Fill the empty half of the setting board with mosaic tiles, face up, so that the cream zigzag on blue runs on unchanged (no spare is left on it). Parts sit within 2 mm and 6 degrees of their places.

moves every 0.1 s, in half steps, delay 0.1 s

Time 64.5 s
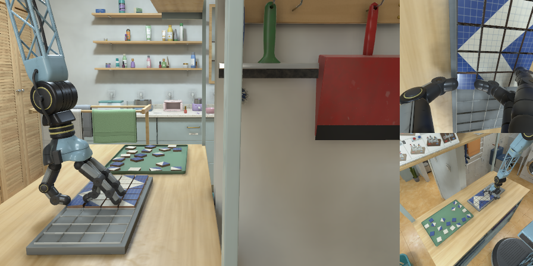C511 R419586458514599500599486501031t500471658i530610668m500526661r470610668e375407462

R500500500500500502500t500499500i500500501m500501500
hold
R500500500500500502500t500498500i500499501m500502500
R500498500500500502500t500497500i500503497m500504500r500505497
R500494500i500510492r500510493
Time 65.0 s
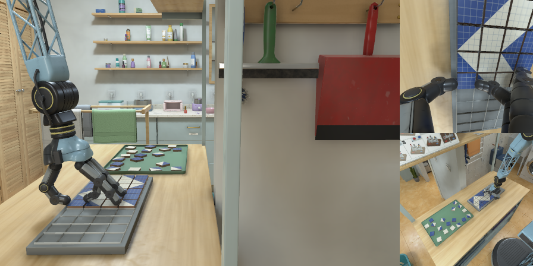C511 R419586458513599500599487501034t500470658i530609669m500527661r470610668e375408462

R500490500i500513490m500502499r500511492
R500484500i500510492r500509493
R500478500i500506495r500506495
R500472504i500505496
R503468520500504500500i500504496r500502498
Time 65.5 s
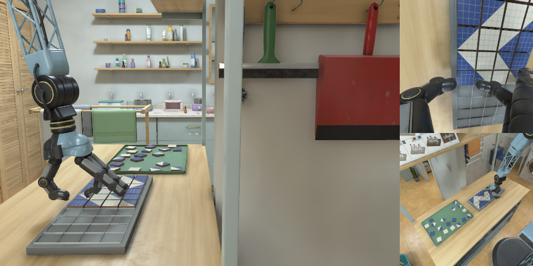C511 R419582458512599500599488501038t500468658i530616664m500530660r470623659e373405463

R510468541500508500500i500505496
R516472567500510502500i500506495
R521478587500514502500
R524484601500516502500
R524486611500518502500
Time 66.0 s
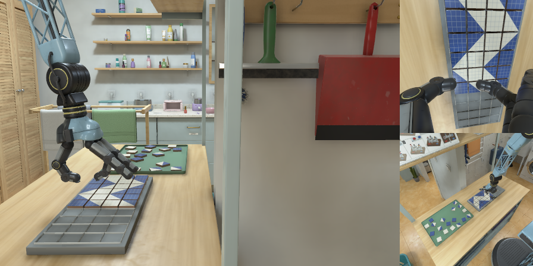C511 R423575476512599499599488490039t500468658i530624658m500530660r470624657e371400482

R527490615500520502500e496504608
R526492613500520502500e494510609
R526496611498520502500e492514607
R526496613500520502500e488518605
R525496615500522502500e486520603
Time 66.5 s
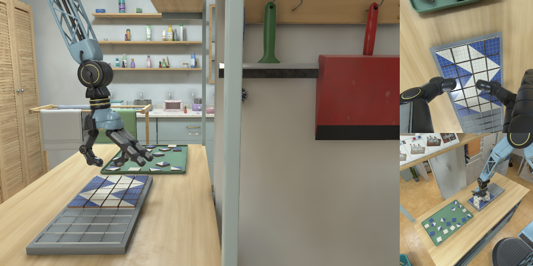C511 R430573505509600497595491472039t500468658i530624658m500530660r470624657e369402510

R526496613500522502500e486524599
R526500613500522502500
R526502613500522500500
R524502613502522500500
R524502613502522500500
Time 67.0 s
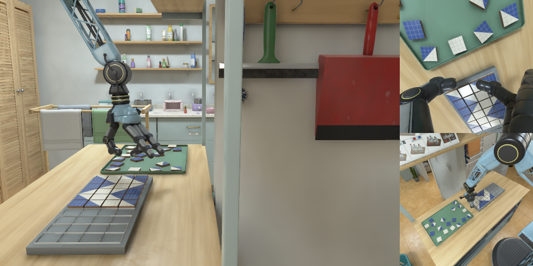C511 R437573532507600496588492454039t500468658i530624658m500530660r470624657e366408530

R526504611502522502500
R526504613500522502500
R526504613500522500500
R524506613502520500500
R524508611502520500500
